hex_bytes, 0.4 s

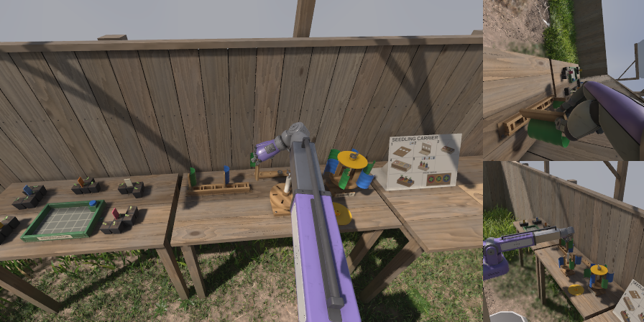R 77 603 739, -28 82 50, -87 0 -49, 3, tips 15 39 121, 23 58 122, 6 57 123, -8 28 64, -17 31 57. Base. Camera 875, 0 63 78, 100 0 0

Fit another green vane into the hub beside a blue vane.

A6848673076A7F46FAFFF800800800800800800800800800800800800800800800800800800
